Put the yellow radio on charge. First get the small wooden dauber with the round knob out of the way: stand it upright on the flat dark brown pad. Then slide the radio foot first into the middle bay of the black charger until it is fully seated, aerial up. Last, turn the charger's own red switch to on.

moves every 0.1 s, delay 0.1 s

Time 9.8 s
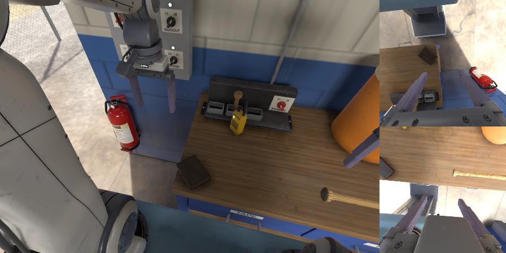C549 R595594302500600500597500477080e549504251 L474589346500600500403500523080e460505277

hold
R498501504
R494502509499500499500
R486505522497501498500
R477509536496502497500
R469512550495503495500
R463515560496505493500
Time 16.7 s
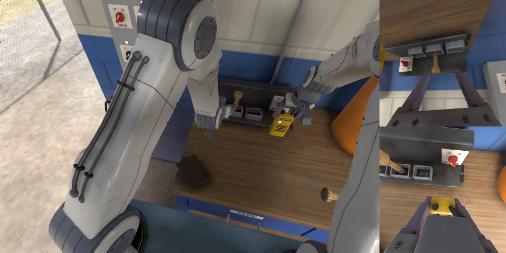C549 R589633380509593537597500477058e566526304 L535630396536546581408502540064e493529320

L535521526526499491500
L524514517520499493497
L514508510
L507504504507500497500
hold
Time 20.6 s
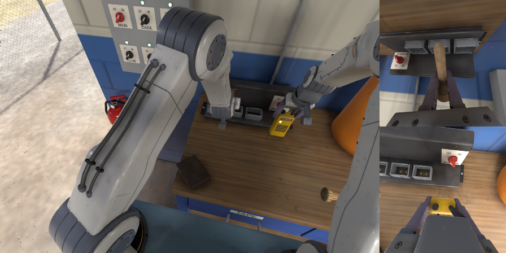C549 R589633380509593537597500477058e566526304 L541633404532559574406515529017e498536325

L469512444455491497500
L470511444455491495500
L472509445455491494500
L472508446456491493500
L474506447456491492500
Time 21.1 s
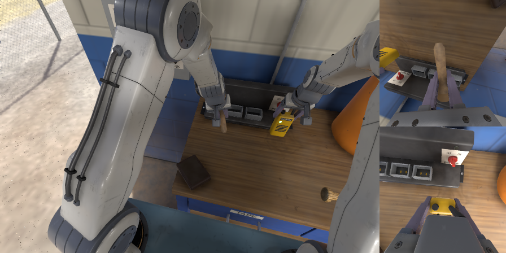C549 R589633380509593537597500477058e566526304 L531637384529588538405529508017e487525320

L475505449456490491500
L477503451456490490500
L478502453456490489500
L479501455457490488500
L481499457457490488500
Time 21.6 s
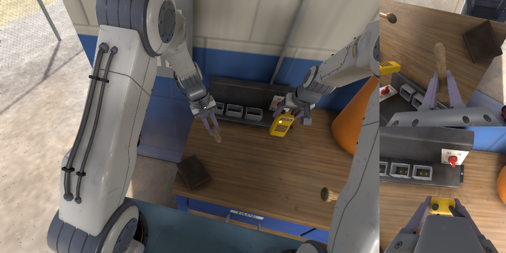C549 R589633380509593537597500477058e566526304 L520639363540590484410535473017e479527325

L482498459458491487500
L483497461458491486500
L484496463458491485500
L484495465458491484500
L485496468458491484500
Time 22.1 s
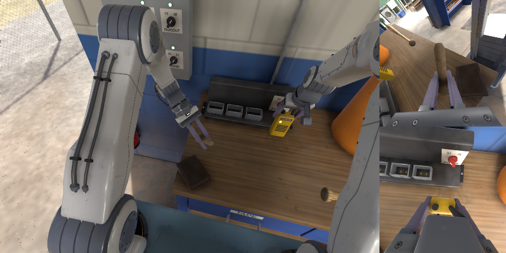C549 R589633380509593537597500477058e566526304 L513639347558561446421526444017e470538338

L485498470459492483500
L486503473460492483500
L487510476462492483500
L489520481468493486500
L492528486477495489500
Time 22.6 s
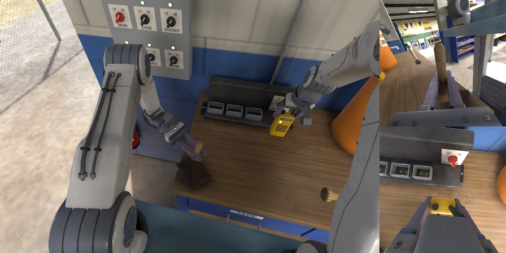C549 R589633380509593537597500477058e566526304 L508639337573513433432507427017e461560351

L495530492486497493500
L498527496
L499519498498499499500
hold
hold
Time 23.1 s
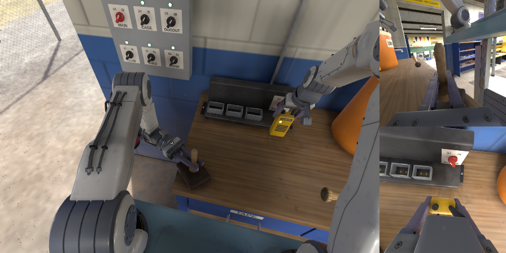C549 R589633380509593537597500477058e566526304 L506649334576496435435500424017e458581355

hold
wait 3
L500502500
L500504500
L500506500
L500506500
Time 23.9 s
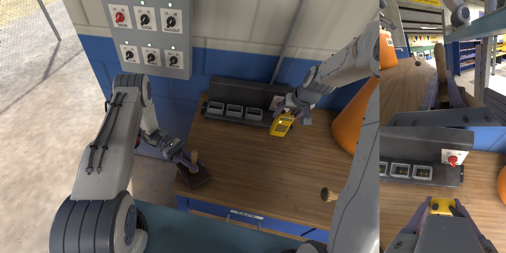C549 R589633380509593537597500477058e566526304 L506650334576496436436500424017e458582355

L500506500
L500506500
L500505500
L500500500
hold
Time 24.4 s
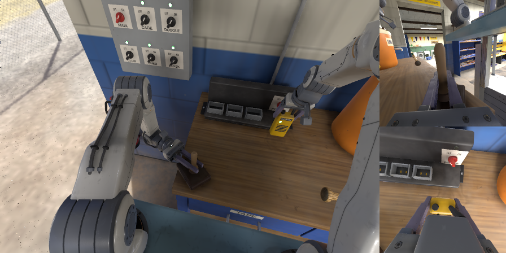C549 R589633380509593537597500477058e566526304 L506652334576496436436501424017e458584356

hold
hold
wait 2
L500500500500500500537
hold
hold
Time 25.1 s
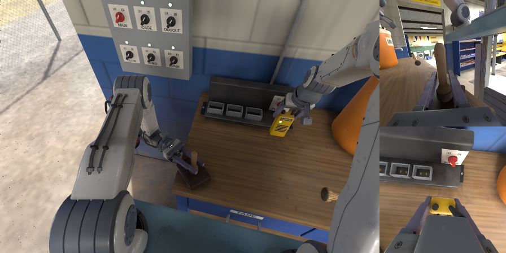C549 R589633380509593537597500477058e566526304 L506652334576496436436500424044e458584355

hold
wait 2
R494497505 L498492502
R486494513499499501500 L495483504499500500509
R472488528499498501500 L489466509
R459483541499498502500 L485451513498500500508
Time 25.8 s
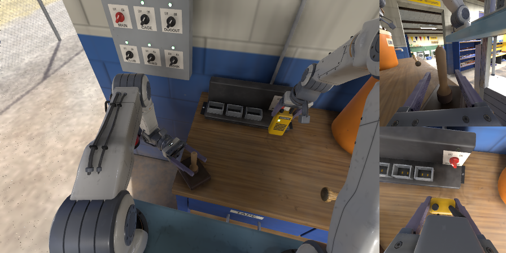C549 R587632382508593536597500477058e565526304 L505649335576496436436500424063e457582355

R448478552499498501500 L481439516500500501500
R442476558 L480433516503501504506
R441478560 L481429515508502510500
R442483559501501499500 L483429514513502516503
R448497553502502499500 L486434511518501521500
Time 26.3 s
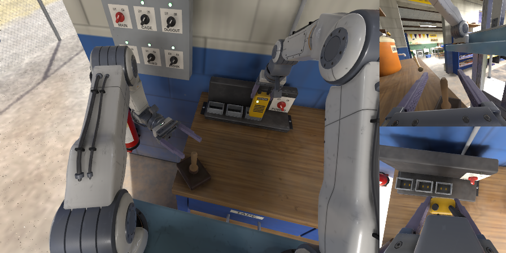C549 R567625402507594535598501479058e557532313 L499626340576503435435499424079e453561351

R455510546 L488443509520500522500
R467519534 L491456506518499519500
R478521524502501500500 L494469505514499514500
R488516513
R494509506
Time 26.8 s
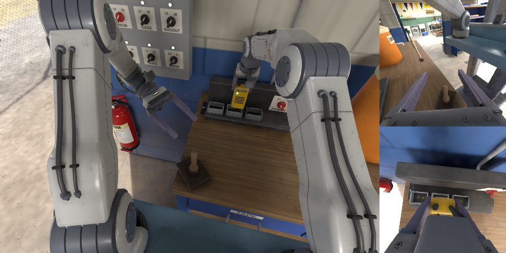C549 R553629417509593536597500477058e548547324 L495607344571536440435500424079e454531333

L500497500
hold
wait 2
R500500500
R500501500
R500503501
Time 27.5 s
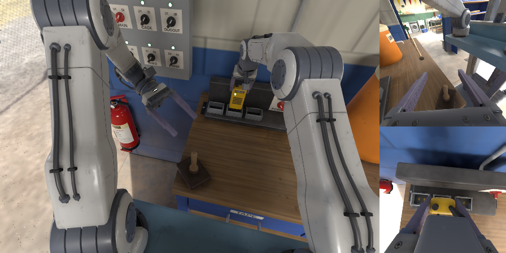C549 R552631418508593537597500477058e548549325 L495606344571539441435500424079e454528331

R500505501
R500506501
R500506500
R500506500
R500506499
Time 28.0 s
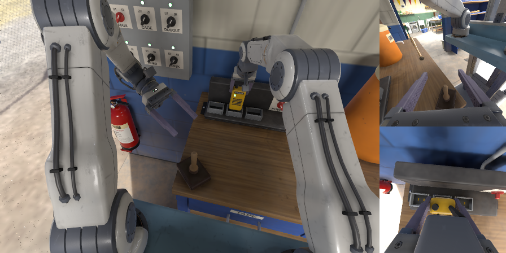C549 R552633419508593537597500477058e548551326 L495606344571539440435500424079e454528331

R500506499
R500506500
R500506500
R500507500
R500507500
